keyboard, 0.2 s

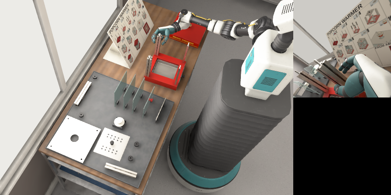R 189 1438 1268, -32 24 -92, -94 4 34, 38, tips 15 20 124, 24 74 126, 6 74 126, -10 41 65, -21 39 60. Base. Camera 1583, 7 86 51, 100 -8 0

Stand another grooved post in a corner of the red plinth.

> a1 r23 s2 i1 x1 ring 0 -1 1
